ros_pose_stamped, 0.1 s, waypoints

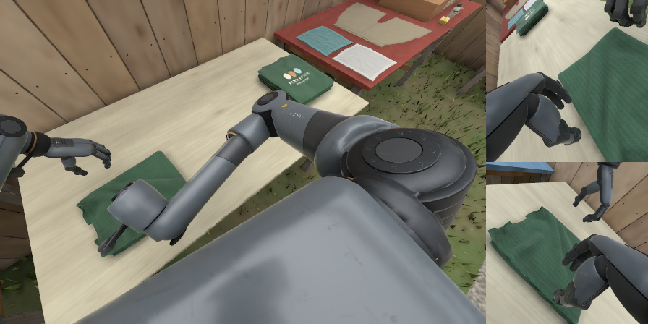R 359 142 939, -6 0 -100, 93 35 -5, 46, tips 17 15 123, 26 78 125, 6 78 125, -15 79 121. L 580 261 939, -2 18 -98, -15 97 18, 47, tips 17 -15 124, 26 -79 124, 6 -78 125, -15 -78 121. Base. Camera 107 -32 1451, 42 -24 -87, -50 -87 0
right_pose: {position: {x: 0.3586, y: 0.1421, z: 0.9390}, orientation: {x: -0.568, y: -0.822, z: 0.014, w: 0.024}}
right_gripper: {position: 0.0464}
right_thumb: {thumb_x: 0.0169, thumb_y: 0.0153, thumb_z: 0.1234}
right_index: {index_x: 0.0264, index_y: 0.0782, index_z: 0.1250}
right_middle: {middle_x: 0.0056, middle_y: 0.0782, middle_z: 0.1248}
right_ring: {ring_x: -0.0154, ring_y: 0.0785, ring_z: 0.1211}
left_pose: {position: {x: 0.5795, y: 0.2609, z: 0.9390}, orientation: {x: 0.077, y: -0.993, z: -0.092, w: 0.005}}
left_gripper: {position: 0.0468}
left_thumb: {thumb_x: 0.0170, thumb_y: -0.0152, thumb_z: 0.1238}
left_index: {index_x: 0.0264, index_y: -0.0786, index_z: 0.1243}
left_middle: {middle_x: 0.0056, middle_y: -0.0784, middle_z: 0.1248}
left_ring: {ring_x: -0.0154, ring_y: -0.0784, ring_z: 0.1212}
base: {forward: 0.0000, left: 0.0000, turn_left: 0.000}

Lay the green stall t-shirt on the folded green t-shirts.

right_pose: {position: {x: 0.3605, y: 0.1250, z: 0.9389}, orientation: {x: -0.610, y: -0.791, z: 0.018, w: 0.025}}
right_gripper: {position: 0.0473}
right_thumb: {thumb_x: 0.0169, thumb_y: 0.0148, thumb_z: 0.1229}
right_index: {index_x: 0.0265, index_y: 0.0782, index_z: 0.1250}
right_middle: {middle_x: 0.0056, middle_y: 0.0783, middle_z: 0.1248}
right_ring: {ring_x: -0.0155, ring_y: 0.0786, ring_z: 0.1211}
left_pose: {position: {x: 0.5813, y: 0.2497, z: 0.9398}, orientation: {x: 0.077, y: -0.994, z: -0.078, w: 0.002}}
left_gripper: {position: 0.0467}
left_thumb: {thumb_x: 0.0172, thumb_y: -0.0150, thumb_z: 0.1230}
left_index: {index_x: 0.0263, index_y: -0.0788, index_z: 0.1243}
left_middle: {middle_x: 0.0056, middle_y: -0.0783, middle_z: 0.1241}
left_ring: {ring_x: -0.0152, ring_y: -0.0786, ring_z: 0.1212}
